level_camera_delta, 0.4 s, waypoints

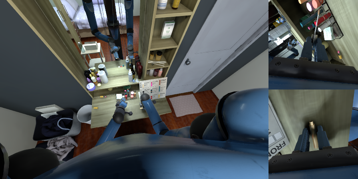R 105 879 336, 8 100 2, 19 0 -98, 25. L -101 736 351, 3 54 84, -63 66 -41, 13. Base. Camera 893, 0 85 53, 100 0 0

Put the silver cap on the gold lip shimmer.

R500500500500500500475 L500500500500500500487 B500500500
